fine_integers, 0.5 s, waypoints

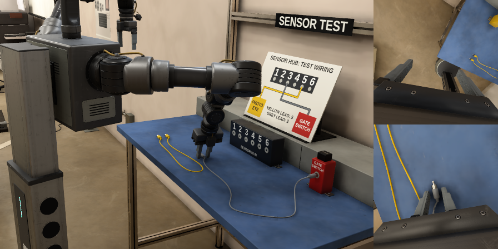R 469 -223 876, 11 32 -94, 95 -32 -1, 30. L 513 387 1235, 0 0 -100, 0 -100 0, 110. Base. Camera -560 -1304 1478, 62 72 -31, 76 -65 2
46872,-22312,87591,-23665,-16901,-4092,2973,51318,38655,123511,-31412,-2,-1,11000,0,0,0

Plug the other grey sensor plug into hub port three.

46903,-22200,87469,-23669,-16925,-4212,0,51304,38758,123475,-31417,-1,2,11000,-4,0,-2
